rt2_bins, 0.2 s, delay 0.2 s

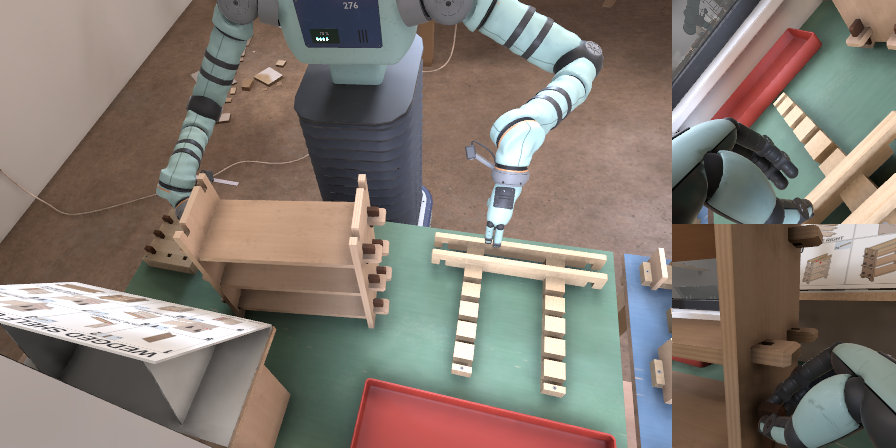R 569 -174 902, 11 78 -62, 96 9 28, 4, tips 13 29 104, 18 46 105, 4 46 105. L 460 371 916, -1 0 -100, -100 4 1, 20, tips 13 -23 105, 18 -56 105, 4 -55 105. Base. Camera 991 298 1692, -53 -26 -81, -23 96 -15

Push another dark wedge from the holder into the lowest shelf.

0 127 128 126 129 133 128 255 128 128 128 128 128 128 128 128 128 128 128 128 128 128 128 194 128 128 128 128 128 128 128 128 128 128 128 128
